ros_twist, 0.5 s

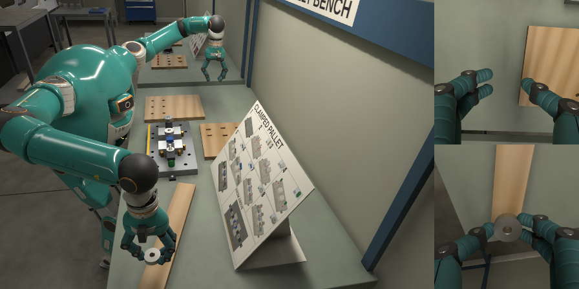R 539 -536 100, 1 0 -100, 95 31 0, 27, tips 0 -23 145, 12 21 147, -12 22 147. L 418 345 176, -1 0 -100, -90 -44 1, 36, tips 0 28 146, 12 -26 146, -12 -26 147. Base. Camera 769 -869 663, -21 80 -56, 96 28 3

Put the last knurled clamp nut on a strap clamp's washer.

right_twist: {linear: {x: -0.071, y: 0.214, z: 0.049}, angular: {x: 0.00, y: 0.01, z: 1.72}}
right_gripper: {position: 0.012}
right_thumb: {thumb_x: 0.000, thumb_y: 0.006, thumb_z: 0.000}
right_index: {index_x: 0.000, index_y: -0.005, index_z: -0.001}
right_middle: {middle_x: 0.000, middle_y: -0.004, middle_z: 0.000}
left_twist: {linear: {x: 0.000, y: 0.000, z: 0.000}, angular: {x: 0.00, y: 0.00, z: 0.00}}
left_gripper: {position: 0.037}
left_thumb: {thumb_x: 0.000, thumb_y: 0.000, thumb_z: 0.000}
left_index: {index_x: 0.000, index_y: 0.000, index_z: 0.000}
left_middle: {middle_x: 0.000, middle_y: 0.000, middle_z: 0.000}
cmd_vel: {linear: {x: 0.000, y: 0.000}, angular: {z: 0.000}}
